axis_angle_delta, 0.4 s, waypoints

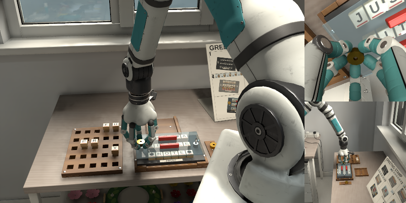R 437 -302 795, 0 0 -100, -57 82 0, 24, tips 0 -21 147, 20 -6 147, 12 16 147, -12 16 147, -19 -6 146. Base. Camera 100 367 1350, 35 -80 -48, -92 -40 -1

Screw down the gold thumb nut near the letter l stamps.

position: 0.0 0.0 0.0; rotation: 0.00 -0.01 -1.00 28.9; gripper: 0.6; thumb: 0.0 0.8 -0.4; index: -1.2 0.4 -0.6; middle: -0.7 -0.9 -0.6; ring: 0.6 -0.9 -0.6; little: 1.1 0.4 -0.6
base: 0.0 0.0 0.0
